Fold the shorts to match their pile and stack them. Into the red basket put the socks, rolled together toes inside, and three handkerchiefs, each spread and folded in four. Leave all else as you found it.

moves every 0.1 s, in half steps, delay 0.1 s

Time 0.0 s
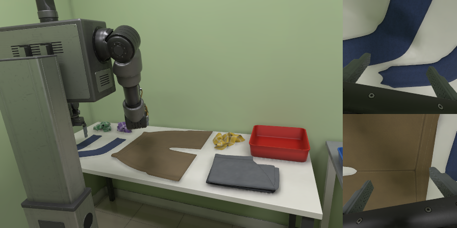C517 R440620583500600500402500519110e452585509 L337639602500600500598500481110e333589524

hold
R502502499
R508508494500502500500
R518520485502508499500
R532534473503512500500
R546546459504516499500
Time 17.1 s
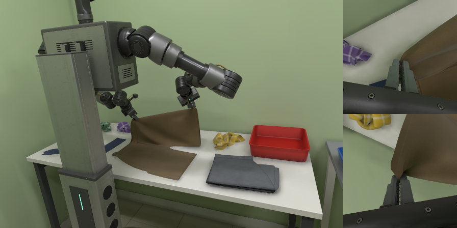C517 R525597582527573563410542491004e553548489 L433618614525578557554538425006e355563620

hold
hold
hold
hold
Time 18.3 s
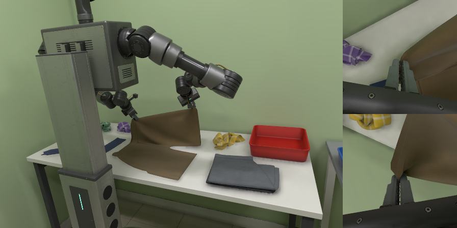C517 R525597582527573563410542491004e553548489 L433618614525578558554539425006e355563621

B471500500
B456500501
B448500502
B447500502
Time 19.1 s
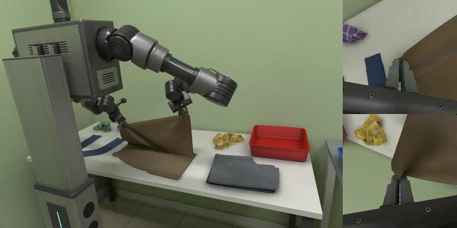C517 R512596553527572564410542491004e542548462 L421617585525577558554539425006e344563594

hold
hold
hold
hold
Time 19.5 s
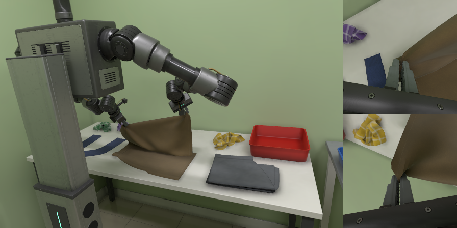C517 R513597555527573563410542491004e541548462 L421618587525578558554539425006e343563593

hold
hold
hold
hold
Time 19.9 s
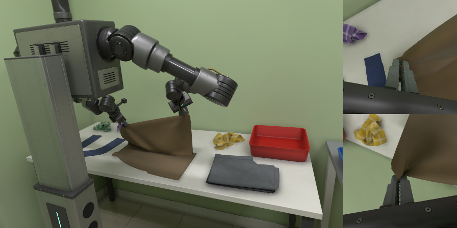C517 R513597555527573563410542491004e541548461 L421618587525578558554539425006e344563593

hold
hold
hold
hold
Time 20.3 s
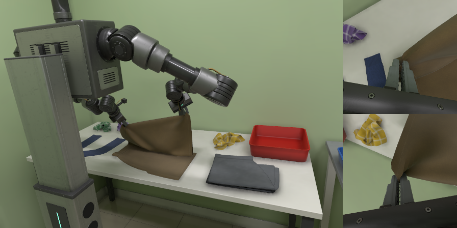C517 R513597555527572563410542491004e541548461 L421618586525577558554539425006e344563593

R487504472496492493500 L495508488502510506500
R472506442493484485500 L488514473504518515500
R464510426491480484500 L485518466506522516500
R468510430491480484500e410572377 L485516466506520516500
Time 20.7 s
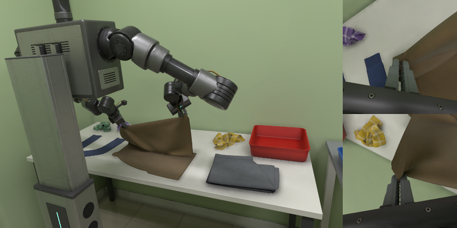C517 R510598548527573563413547483004e540549456 L420620584525578557545543422006e344562594

R470516434491480484500e363598365 L486518470506520516500
R473520434491482484500 L487522472506520516500
R473528431490482482500 L487526472504520517500
R472534427489480481500 L486528470504522517500
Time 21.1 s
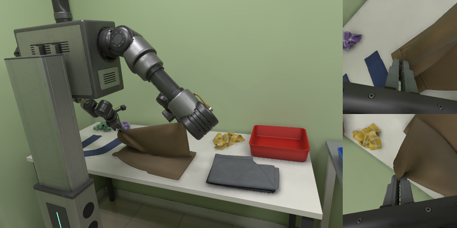C517 R503602535525574562421553469004e518565431 L418624578525578557530550419006e347562594

R471542425489480481500 L484530469504524517500
R472548429489480481500 L485530473507524518500
R473554434490480482500 L487534475507522518500
R474560435490478482500 L488536476505522519500
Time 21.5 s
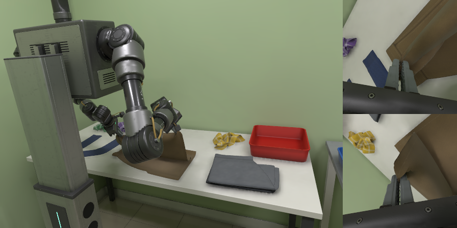C517 R497611520526576560433559454004e473576414 L415630572525579556510556417006e349563593

R475566440490478482500 L491536476504524517500
R476570444487478482500 L490536479504524517500
R478574446487478482500 L489538481506524516500
R480578451489478483500 L490540482507522518500
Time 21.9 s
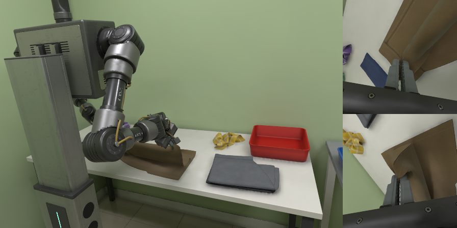C517 R492626508525577558450562439004e441571410 L413638567525580555488559420006e351566590

R482584457489478483500 L493542485507522518500
R486588462489478483500 L494542487505522519500
R488574471491480486500 L494534490503520516500
R493542482 L495520494
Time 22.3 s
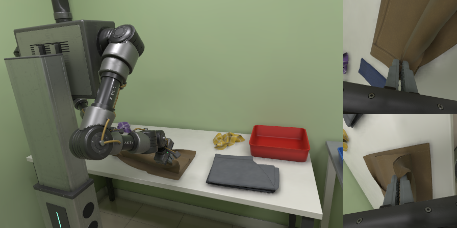C517 R489643500524579557466562429004e434570411 L412646564524581554469559425006e352569587

R498512494497496497500
R503500500
hold
R504496505499500498500 L500498503501500502500
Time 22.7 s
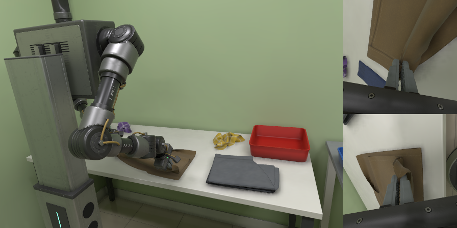C517 R488644499524579557468561428004e434570411 L412647564524581554468559426006e352569587

R513474525495492494500 L504482515501510510500
R522448552490482488500 L512464529500522518500
R532430570487474485500 L516454541498530523500
R530430574484472484500 L520454546498532523500
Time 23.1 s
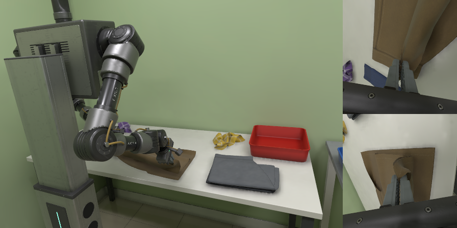C517 R491638505524580555477560423004e437572412 L414642567522583551456555429006e346571586

R533432574484472484500 L520456546500532521490
R530434574486472486500 L519456544501532520500
R530442566487476488500 L518462540501530520500
R526450559488478489500e700506546 L515468537501526517500
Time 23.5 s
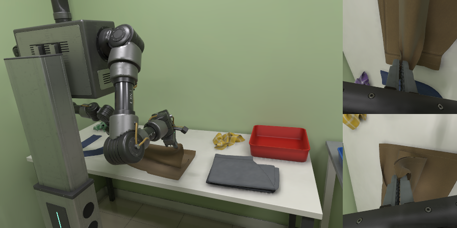C517 R496626519522583551498553415004e457579418 L417634575521587545434546441005e333579574

R521454556492478491500e735478569 L515472534500524516500
R518460550492480491500e760448595 L511474532500522513500
R518466543491482492500e754422629 L510478528500520513500
R521472534489484493500e714410652 L509480526500520513500
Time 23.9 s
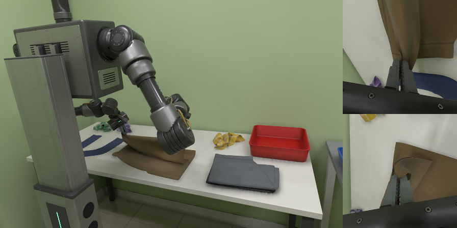C517 R500616531520584550515548413004e510574437 L420628582519589541420538453005e333588558

R525472533489484493500e660414656 L510482528499520511500
R528470537489482491500e621414647 L509482526499520511500
R528466539489482491500e598404632 L509480526499522511500
R530464545488480489500e582396622 L512478529499524514500
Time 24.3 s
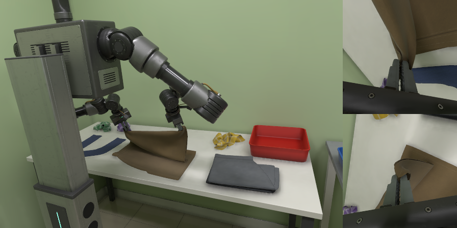C517 R504610539519586547528541413004e536558465 L423625587517591537411531465005e340591550

R535460554485476489500e564396611 L515478534497530515500
R537456563485474489500e545406598 L518476540499534517500
R538454567485472489500e531420581 L516480541497536518500
R535454567485472489500e521430569 L518480543497536518500
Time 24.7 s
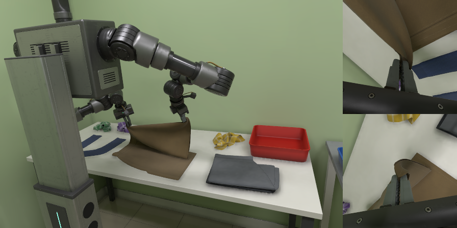C517 R509604549518588544543533416004e544544480 L426621593515593532404522482005e349592545

R534456568487470488500e515436561 L518480543496536517500
R534458568487470488500e512432558 L518482543497536515500
R537462568487470488500e509432555 L516486541497536515500
R532468554489478491500e506444542 L513488534497530513500
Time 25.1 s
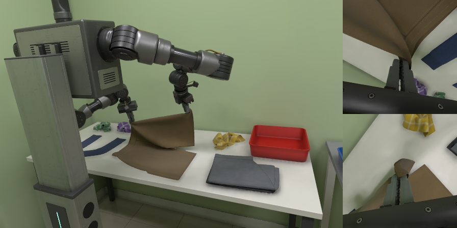C517 R515596563516591539561522424004e547531493 L429618601512596526401511506005e363590545

R519482529495488494500e502466524 L505494519
R509492505e502488506
hold
hold
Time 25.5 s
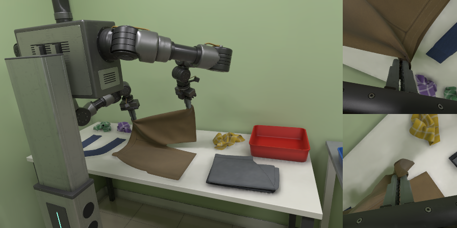C517 R517593569515591538568518429004e547524499 L431617605511597523402508516005e369588547

hold
hold
hold
hold
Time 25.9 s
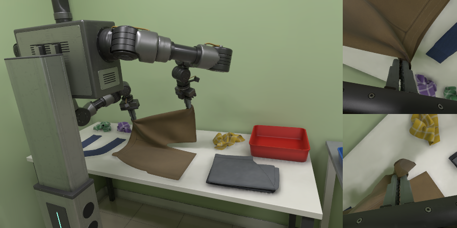C517 R517593569515591538568518429004e547524499 L431617605511597523402508516005e369588547

hold
hold
hold
hold
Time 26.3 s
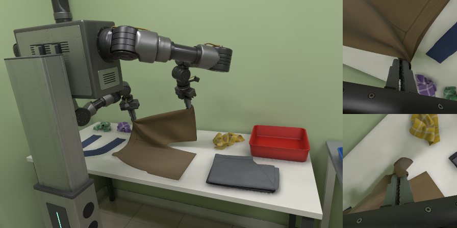C517 R517593569515591538568518429004e547524499 L431617605511597523402508516005e369588547

hold
hold
hold
hold
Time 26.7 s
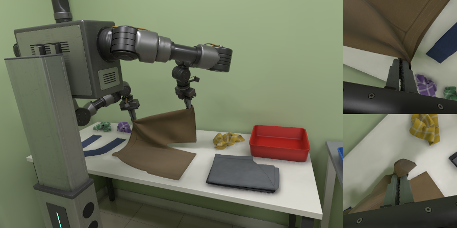C517 R517593569515591538568518429004e547524499 L431617605511597523402508516005e369588547

hold
hold
hold
hold
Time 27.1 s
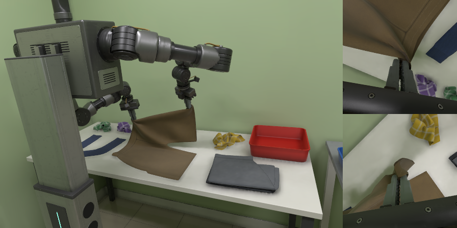C517 R517593569515591538568518429004e547524499 L431617605511597523402508516005e369588547

hold
hold
R496520470493504501500e505490496 L490510488497496503500
R484540443488506505500e505486493 L484520472493494504500
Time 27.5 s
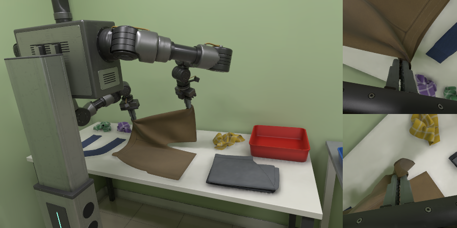C517 R517593568515591538568518429004e547524499 L431617605511597523402508516005e369588547

R475554427485508507500e506484492 L479528463488490505500
R475554424485508507500e505488493 L481530461490490503500
R474556425485508507500e502500493 L481532461490490503500
R473560424482508507500e499520490 L481534461491490505500
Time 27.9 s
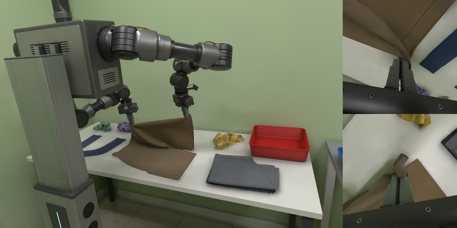C517 R512604555511595528564515425004e548522498 L428622598508598517401507509005e368589543

R471562425482508507500e497532487 L482534463488490505500
R473562424482506507500e494536484 L482534463488490505500
R472562427484506509500e495534481 L481534461488490505500
R472564427484506509500e493534482 L481536461491490505500
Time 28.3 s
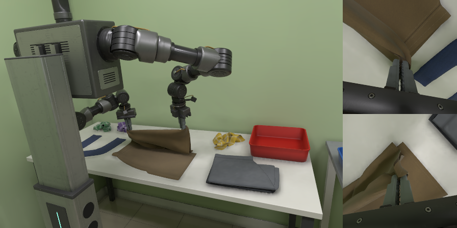C517 R506616541507598517560509421004e548527496 L424629590505599509400505502005e366591537

R471564428485508507500 L482538463491492505500
R471566428484508506500 L482540463488492505500
R469568429484506506500 L482542463488490505500
R471570428484506506500 L482542463490490506500
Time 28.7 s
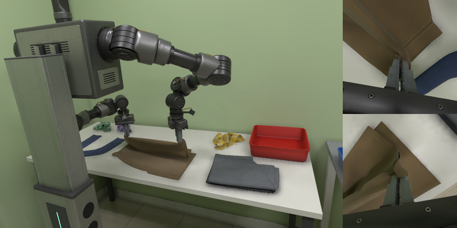C517 R500629527503600506556504417004e546534492 L421637583502600502400502496005e363592533

R471570428485506507500 L482542463491490505500
R475566432485506507500 L483540464491492505500
R483542454490504503500 L488526476494494502500
R493518480 L495512491
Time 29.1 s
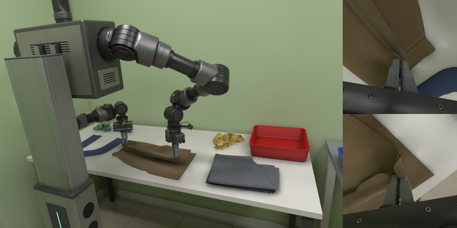C517 R494643514498600496553498415004e542544487 L418645575499600495401498489005e360593528

L498502501
hold
hold
R500506487502510499500 L495502494503492500500
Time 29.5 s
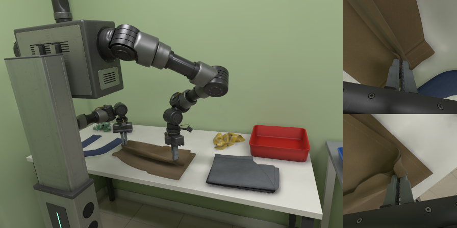C517 R494643513498600496553498415004e542545487 L418646575499600495401498489005e360593528

R495514475503520497500 L490508485506482500500
R491520468502526496500 L486514478506474500500
R493522470502526496500 L486516478506474500500
R492526472505526496500 L485522479504474499500
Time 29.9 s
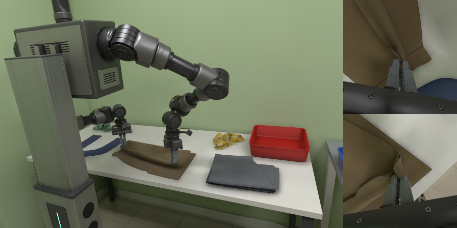C517 R492647509499600498540498408004e542547483 L416648571499600498403499474005e355594526

R494528474505526496500 L487524482504476499500
R497518481503518497500 L493516488504484499500
R502508490
L497500500
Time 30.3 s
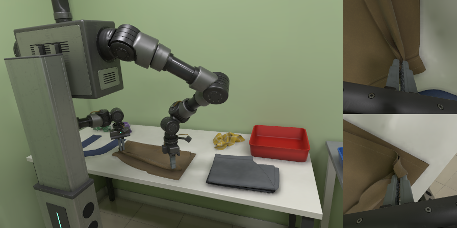C517 R491650505500600500529500404004e541550479 L414651568500600500407500464005e350595526

hold
R502498499
hold
hold
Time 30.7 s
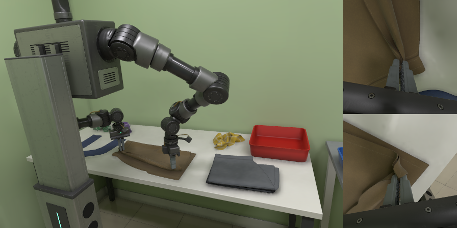C517 R491650505500600500529500404004e541550478 L414651568500600500407500464005e350595526

R504500499499500498536 L498500501500500500535
hold
hold
R502498499 L500498503
L501498502
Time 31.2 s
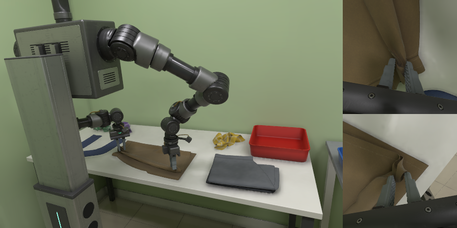C517 R491651505500600500529500404034e541550479 L414651568500600500407500464034e350595526

hold
hold
R502498496 L493498498
R504494486 L485494494
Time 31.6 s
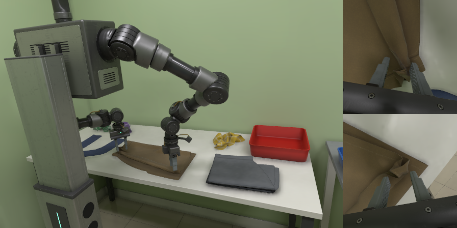C517 R491650505500600500529500404040e541550479 L414651568500600500407500464040e350595526

R505480472 L474480485
R508462462 L468460480
R509434461 L465434480e482500460
R512418464 L469418484e493498464
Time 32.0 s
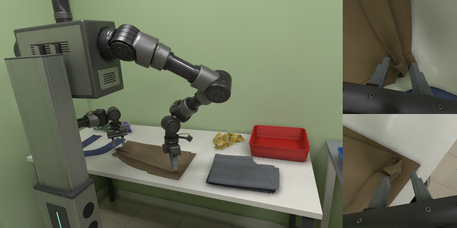C517 R492647500500600500528500404040e543547475 L410647566500600500407500464040e347595521

R508438478 L479440491e501498476
R504476492500500500500 L492476496
hold
R500500503 L501500502
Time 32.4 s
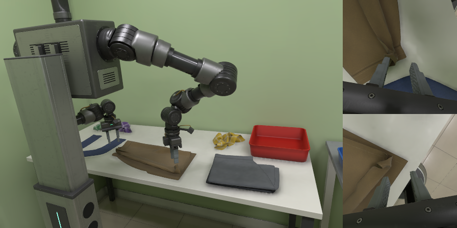C517 R494635495500600500528500404040e546540470 L405636564501600500407500464040e346595516

hold
hold
hold
Le489502512
